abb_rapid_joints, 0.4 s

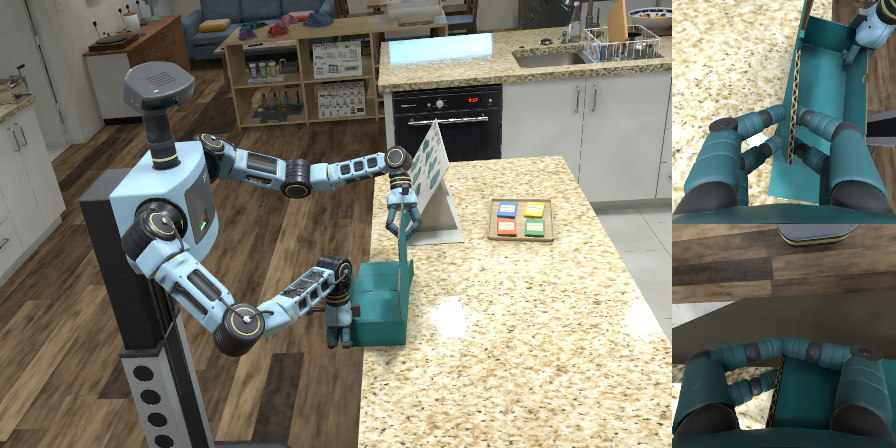R joints 43 26 -66 93 45 -96 -30, 439 -114 910, 2 -12 -99, 6 99 -12, 0, tips 19 -7 107, 19 5 106, -19 13 105, -19 -9 108. L joints 56 19 -25 54 72 -94 23, 607 148 1076, 3 -64 -76, -99 -13 6, 0, tips 19 9 127, 19 -4 124, -19 -6 126, -19 6 126. Torso joints 831. Base. Camera 631 -1441 1969, -12 88 -46, 99 8 -10
T_ROB_R: MoveAbsJ [43.5,26.2,-66.2,93.0,45.1,-96.2,-29.7], vmax, fine, tool0;
T_ROB_R: g_MoveTo 0.0;
T_ROB_R: Set_thumb [18.6,-6.9,106.8];
T_ROB_R: Set_index [18.6,5.5,106.2];
T_ROB_R: Set_middle [-18.6,12.8,104.6];
T_ROB_R: Set_ring [-18.6,-9.0,107.8];
T_ROB_L: MoveAbsJ [56.1,19.2,-24.9,54.2,71.5,-94.1,22.7], vmax, fine, tool0;
T_ROB_L: g_MoveTo 0.0;
T_ROB_L: Set_thumb [18.5,9.1,126.9];
T_ROB_L: Set_index [18.6,-3.7,124.4];
T_ROB_L: Set_middle [-18.6,-6.3,125.8];
T_ROB_L: Set_ring [-18.6,6.3,125.6];
Set_torso [830.9];
Set_base [0.0,0.0,0.0];

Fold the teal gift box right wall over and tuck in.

T_ROB_R: MoveAbsJ [43.3,25.4,-66.6,90.5,45.2,-95.5,-30.7], vmax, fine, tool0;
T_ROB_R: g_MoveTo 0.2;
T_ROB_R: Set_thumb [18.6,-1.6,101.9];
T_ROB_R: Set_index [18.6,-2.2,98.3];
T_ROB_R: Set_middle [-18.6,7.2,99.6];
T_ROB_R: Set_ring [-18.6,2.6,98.3];
T_ROB_L: MoveAbsJ [56.6,18.7,-25.2,52.6,71.3,-93.7,22.2], vmax, fine, tool0;
T_ROB_L: Set_thumb [18.7,-5.9,118.9];
T_ROB_L: Set_index [18.6,17.3,110.2];
T_ROB_L: Set_middle [-17.6,20.6,105.9];
T_ROB_L: Set_ring [-17.6,-19.7,106.6];
Set_torso [829.7];
Set_base [0.0,0.1,0.0];
